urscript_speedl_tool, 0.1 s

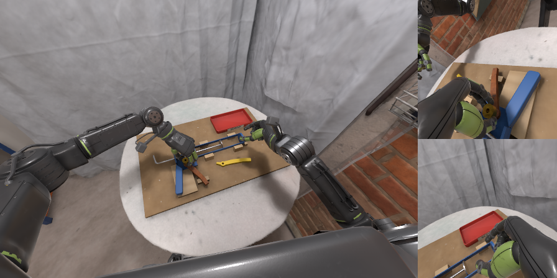R 139 475 397, -68 66 32, 43 1 90, 22, tips 15 21 124, 16 73 125, 7 44 74, -10 40 66, -21 39 60. L -95 560 325, 0 100 0, -94 -1 33, 20, tips 15 -29 124, 24 -64 125, 7 -65 125, -10 -40 59, -21 -40 53. Base. Head -9 52. Camera 625, 0 79 61, 100 0 0

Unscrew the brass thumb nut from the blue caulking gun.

speedl(in_tool([0.000, 0.000, 0.000, 0.00, 0.00, 0.00]), a=5) # right
rq_move(196) # right
set_thumb([0.000, 0.000, 0.000]) # right
set_index([0.000, 0.000, 0.000]) # right
set_middle([0.000, 0.000, 0.000]) # right
set_ring([0.000, 0.000, 0.000]) # right
set_little([0.000, 0.000, 0.000]) # right
speedl(in_tool([0.005, 0.000, -0.002, 0.00, 0.00, -1.60]), a=5) # left
rq_move(242) # left
set_thumb([0.000, 0.020, 0.000]) # left
set_index([0.000, -0.009, 0.000]) # left
set_middle([0.000, 0.000, 0.000]) # left
set_ring([0.000, 0.000, 0.000]) # left
set_little([0.000, 0.000, 0.000]) # left
set_base([0.000, 0.000, 0.00])
set_head([0.00, 0.00])
